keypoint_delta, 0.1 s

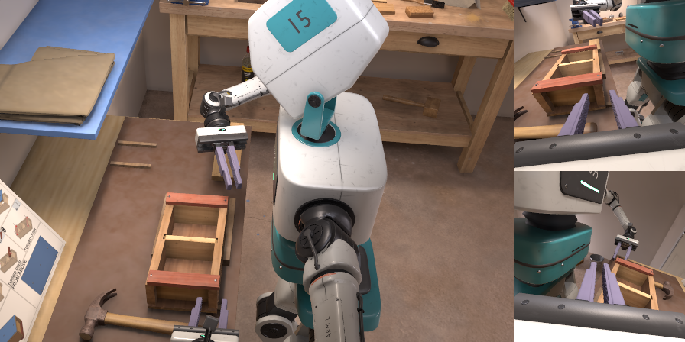R 1 942 1015, 26 23 -94, -96 -7 -28, 14. L -35 1046 727, 4 40 91, 100 0 -4, 44. Base. Camera 1974, 4 66 75, 100 -6 0

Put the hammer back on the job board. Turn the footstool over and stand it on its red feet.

R499499508492495495491494497 L500500500 B500500500
